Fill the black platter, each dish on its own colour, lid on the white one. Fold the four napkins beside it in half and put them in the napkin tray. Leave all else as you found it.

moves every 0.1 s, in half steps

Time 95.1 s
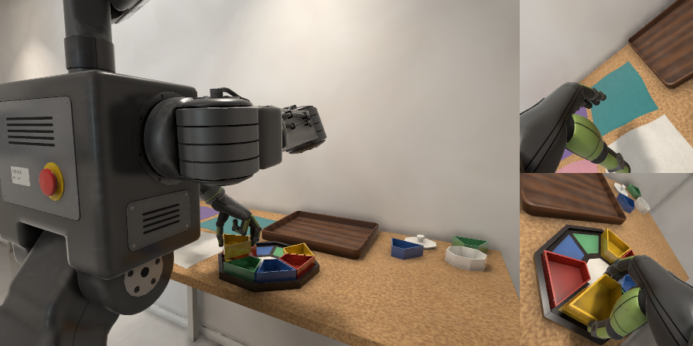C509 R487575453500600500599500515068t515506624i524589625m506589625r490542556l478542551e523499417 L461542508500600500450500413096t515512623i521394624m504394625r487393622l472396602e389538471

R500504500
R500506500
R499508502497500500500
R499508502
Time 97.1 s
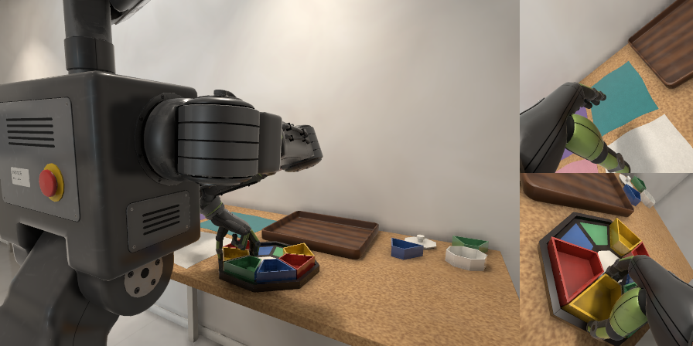C509 R486586453500600498599500514068t516506624i524589625m506589625r490543556l478542551e522509417 L461542508500600500450500413096t515512623i521394624m504394625r487393622l472396602e390538471

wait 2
Rt500510500i500496500m500495500
Rt500502500i500499500m500499500
Rt500498500i500502500m500502500
Rt500496500i500504500m500504500
Rt500492500i500508500m500508500r500499501l500499501
Rt499492500i500506500r500499502l501498503
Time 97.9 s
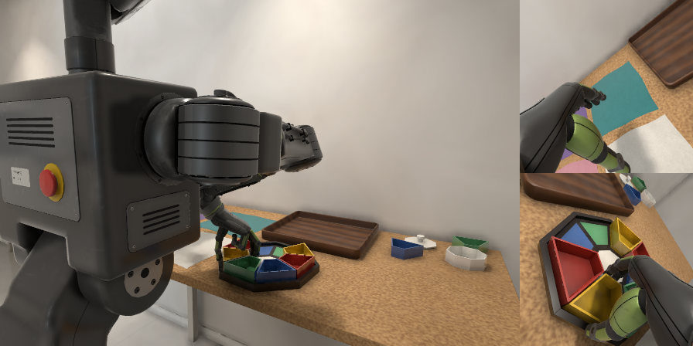C509 R486586453500600498599501514078t516501624i524595625m506594625r490543556l478541551e522509417 L461542508500600500450500413096t515512623i521394624m504394625r487393622l472396602e390538471

Rm500503500r500499505l501498505
Rt499499500r500499504
Rr500499506
Rr500499505l500500502
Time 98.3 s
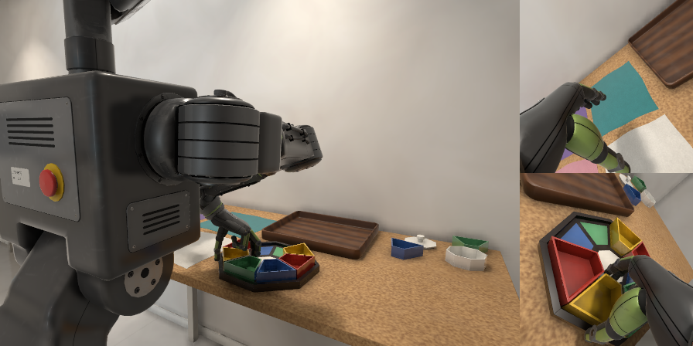C509 R486586453500600498599501514086t515496624i524598625m506597625r490541563l479539556e522509417 L461542508500600500450500413096t515512623i521394624m504394625r487393622l472396602e390538471

Rr500499504
Rl500500502
Rr500500501l500500502
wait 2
R504500495
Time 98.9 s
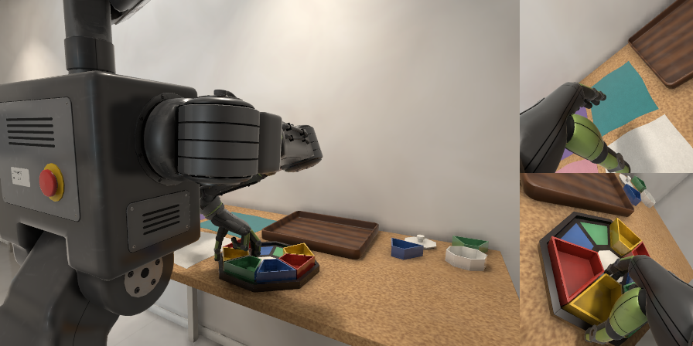C509 R486586453500600498599501514086t515496624i524598625m506597625r490540566l478539559e522509417 L461542508500600500450500413096t515512623i521394624m504394625r487393622l472396602e390538471

hold
hold
R503498497
hold
